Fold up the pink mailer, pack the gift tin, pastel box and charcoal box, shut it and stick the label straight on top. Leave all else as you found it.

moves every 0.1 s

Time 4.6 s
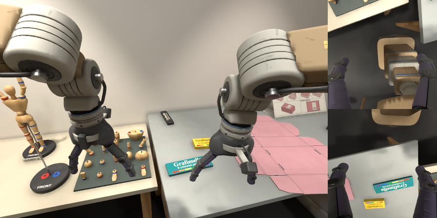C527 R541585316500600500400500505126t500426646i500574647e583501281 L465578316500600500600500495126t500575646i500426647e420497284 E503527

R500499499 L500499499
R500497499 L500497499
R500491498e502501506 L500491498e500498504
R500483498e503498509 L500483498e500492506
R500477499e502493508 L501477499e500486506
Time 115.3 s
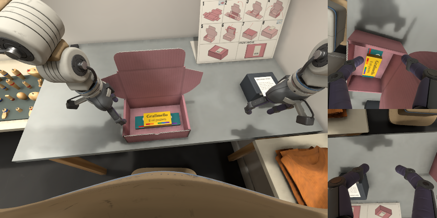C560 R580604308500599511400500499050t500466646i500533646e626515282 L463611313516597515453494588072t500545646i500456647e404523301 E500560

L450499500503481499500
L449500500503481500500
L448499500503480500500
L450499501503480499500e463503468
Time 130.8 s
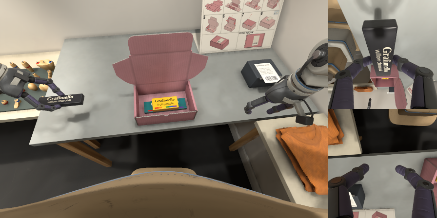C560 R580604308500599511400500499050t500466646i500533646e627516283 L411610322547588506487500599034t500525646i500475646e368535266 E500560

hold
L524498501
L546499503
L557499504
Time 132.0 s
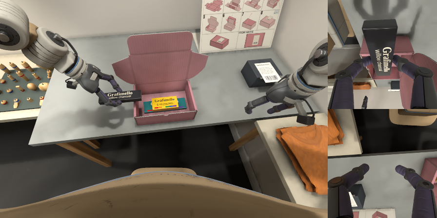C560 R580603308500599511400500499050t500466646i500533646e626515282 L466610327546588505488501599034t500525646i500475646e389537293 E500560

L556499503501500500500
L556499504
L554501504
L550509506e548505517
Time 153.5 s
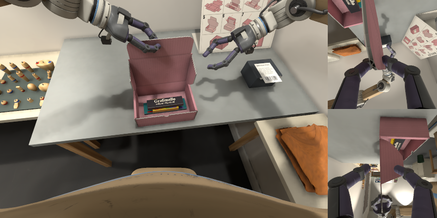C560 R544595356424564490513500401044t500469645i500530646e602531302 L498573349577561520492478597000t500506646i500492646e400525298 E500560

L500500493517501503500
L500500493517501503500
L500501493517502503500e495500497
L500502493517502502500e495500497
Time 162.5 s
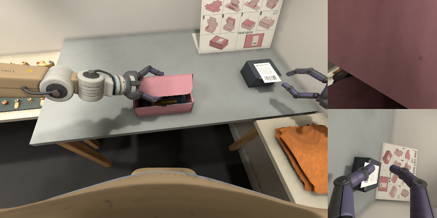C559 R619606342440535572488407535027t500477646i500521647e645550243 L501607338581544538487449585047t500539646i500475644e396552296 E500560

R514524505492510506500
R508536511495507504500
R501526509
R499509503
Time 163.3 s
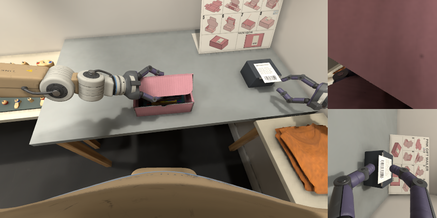C559 R622617345444538574495410542027t500477646i500522647e643560245 L501607338581544538487449585047t500539647i500475644e396552296 E500560

L500513495502502502500
L500519493507503503500e505511500
L500523492510503503500e506515499
L500522492509502503500
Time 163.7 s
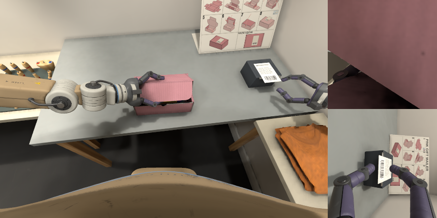C559 R622617345444538574495410542027t500477646i500522647e643560245 L502613335581540543490436576049t500540647i500475644e396557295 E500560

L500516493499500503500
L500509495487499504500
L500506497479498504500
L500506497477498504500t500471495i500513498
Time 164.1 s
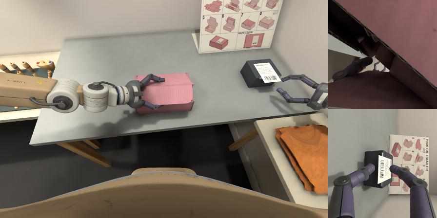C559 R622617345444538574495410542027t500477646i500522647e642560245 L502614334579546540490446583056t500546647i500473644e397556296 E500560

L499506496477498504500
L499508497476499504500
L499510497475499503500
L498511497475500502500i500522497
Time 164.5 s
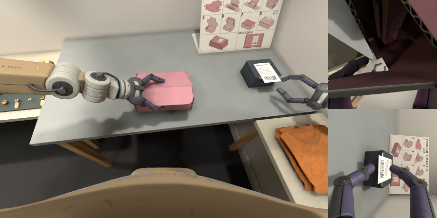C559 R622617345444538574495410542027t500477646i500522647e642560245 L502615333577556529489468594069t500552647i500466644e399551299 E500560

L498512497475501501500
L500511497476501500500
L500510497478501499500t500488497i500511498
L499512497480500499500t500495500i500504500
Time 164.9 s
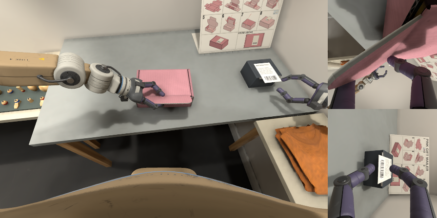C560 R622617345444538574495410542027t500477646i500522647e642560244 L502620331578561510489497599014t500517643i500486642e402550300 E500560

L499508498487500499500t500498501i500500502
L498501498t500501502i500498502
L496488500498501502500t500502502i500497502e501486503
L491474504499501505500t500503501i500497501
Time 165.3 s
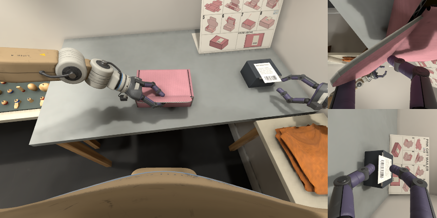C560 R622617345444538574495410542027t500477646i500522647e642560244 L501618331578562506489505599018t500518645i500483645e403550300 E500560

L480472513500500509500t500502501i500496501
L470483520501500512500t500500501i500499501
L465489525501501515500t500500501
L465492525501501515500
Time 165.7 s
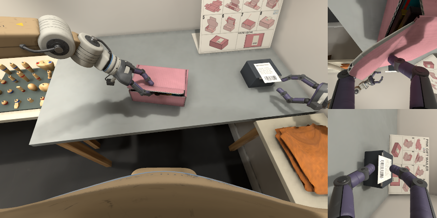C560 R622617345444538574495410542027t500477646i500522647e643560244 L489611340566575506489501599022t500518646i500480646e402537301 E500560

L464493526501500516500i500501500
L466494524501500515500
L479495514501500510500
L492497505
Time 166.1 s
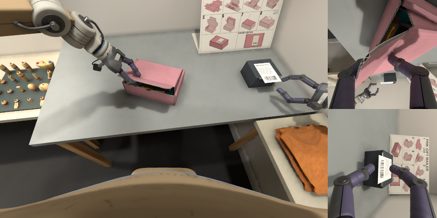C560 R622617345444538574495410542027t500477646i500522647e642560244 L478610348553585507489498599022t500519646i500480646e406529302 E500560

Li500499500
Lt500501500
R497497498501499499500t500495500i500506500 L499500499
R486492496506491493500t500483500i500518500
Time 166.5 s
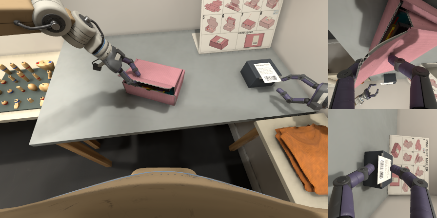C560 R621616345443537573493409541033t500474646i500524647e642560244 L478610348552585508489498599023t500519645i500479646e406528303 E500560

R473486493511483486500t500478500i500523500 Li500501500
R467483491513479483500
R466483490513478483500
R466483492514477483500
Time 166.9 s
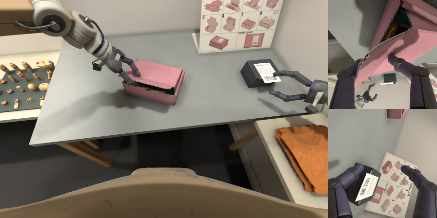C560 R608611341432540562462409517073t500455646i500545647e644555245 L478610348552585508489498599023t500519645i500479646e406529303 E500560

R464484493514477482500t500499500
R462486495514477482500
R460489498513478482500
R457492503513478482500
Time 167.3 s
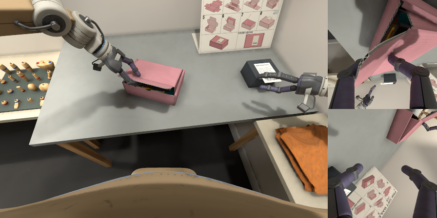C560 R592606340426547547440422484074t500454646i500545647e643553250 L478610348552585508489498599023t500519645i500479646e406529303 E500560

R454495506513477482500
R452497508513477483500
R451498509514477483500
R451499509514477482500
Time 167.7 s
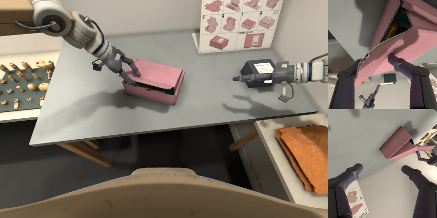C560 R572606343425558533434445449074t500454646i500545647e638557264 L478610348552585508489498599023t500519645i500479646e406529302 E500560

R452499509514478482500
R452498509513479482500
R451498508513479482500
R451498508514478482500
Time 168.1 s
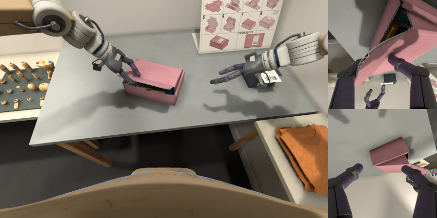C560 R555607347432569524442470424074t500454646i500545647e627557281 L478610348552585508489498599023t500519645i500479646e406528302 E500560

R452499508513478483500
R450502509513479483500
R449507510512482485500
R451516511508488490500
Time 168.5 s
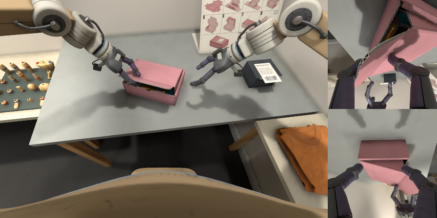C560 R532609351444581519467499406074t500454646i500545647e610554297 L478610348552585508489498599023t500519645i500479646e407528302 E500560

R458523511504495495500
R475516506
R491506501
hold
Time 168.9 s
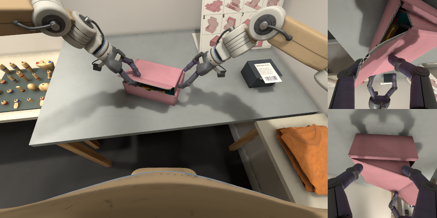C560 R524615354446582519469502405074t500454646i500545647e599556301 L478610348552585508489498599024t500519645i500479646e407528302 E500560

R501499498500500500500
hold
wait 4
R500498500
hold
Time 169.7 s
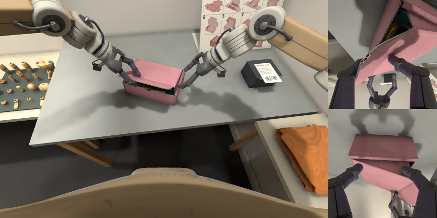C560 R524615354446582519469502405074t500454646i500545647e599556302 L478610348552585508489498599024t500519646i500479646e407528302 E500560

R500499499
hold
hold
R496505499
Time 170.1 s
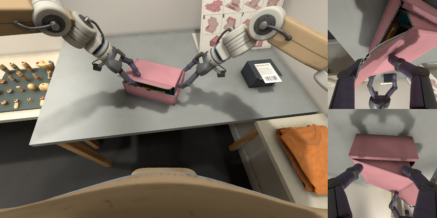C560 R524615354446582519469502405074t500454646i500545647e599556302 L478610348552585508489498599024t500519646i500479646e407528302 E500560

R493511499500501500500 Lt500503500i500499500
R494511499 Lt500505500i500497500
R498507498 L500498498501501499500t500506500i500496500
R500506498 L501496495507507496500t500505501
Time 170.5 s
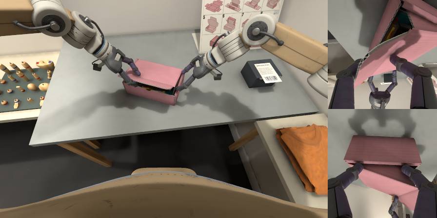C560 R522620354446582519468501405074t500454646i500545647e597558302 L478610347553584508490497599030t500523645i500476646e406528302 E500560

R500506498 L502494493515512492500t500504501i500498500
R500506498 L502493492519515490500
L501492492520516489500t500500501e475508488
L502492492520515489500t500499500
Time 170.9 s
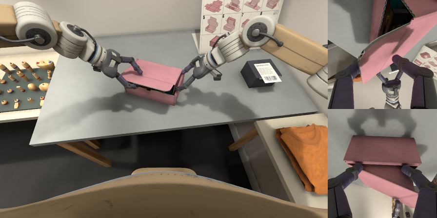C560 R522620355445582519468501405075t500454646i500545646e597558302 L480607345565574516508473596035t500527646i500475646e397531298 E500560

L502491493520515489500
L502490494521515489500
L502488495521514489500
L503487496521513489500
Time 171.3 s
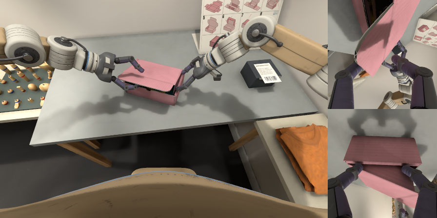C560 R522620355445582519468501405075t500454646i500546646e597558302 L481603343579558520520445581034t500526646i500474646e389536293 E500560

Ri500500501 L503485498522513490500
L504482501523511490500i500501500
R500506498500499499500 L504481502522509491500
R500506498500495499500i500499501 L505486496515502494500
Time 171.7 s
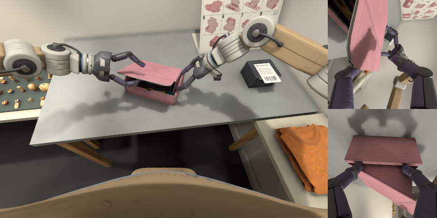C560 R522620355446581520468502405077t500453646i500547646e597558302 L483596344589540522522420555035t500526646i500474647e386541290 E500560

R500506498499491499500 L505494489506495498500i500502500
R499506498499489499500t500503500 L505498486501490499500
R499506498499489500500t500503501 L505499485500490500500i500502500e495502495
R499504498499489500500t500505500i500496500 L506499485500490500500e497502497
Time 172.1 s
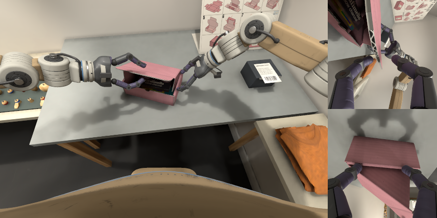C560 R522621355444582514480503402076t500453646i500546647e594556303 L485595339587537534515416553034t500526646i500475647e383542287 E500560

R499503497499489500500t500502501i500500499 L507499486500490500500e498504498
R498503497499488500500 L508499486499489500500i500499500e499506499
R499503497498488499500i500502500 L508499486500490500500i500499500e501506501
R498503497498488499500 L508499486500490500500
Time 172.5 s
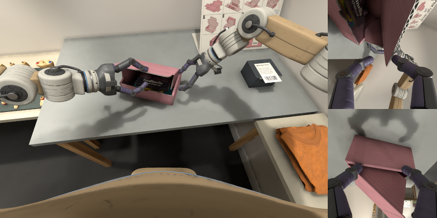C560 R522620355442582506495504400076t500453646i500545646e589553305 L487594334581537546507417555034t500526646i500475647e382544286 E500560

R499503497498489499500 L508499486500490500500
R499503496498489500500 L509499487500490499500
R499503496497489500500 L509499488500490500500
R498502496t500502501 L506499492
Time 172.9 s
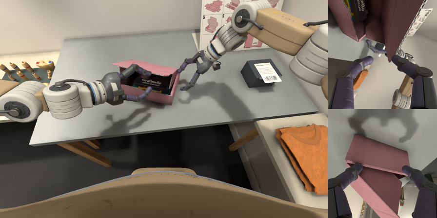C560 R522620356442582497510504401076t500454646i500546647e580549308 L491594329573537557499417555034t500526646i500475647e385549288 E500560

R498502495498497499500
R498503493
hold
R499501492t500506500i500494500 L496498497t500496500i500504500
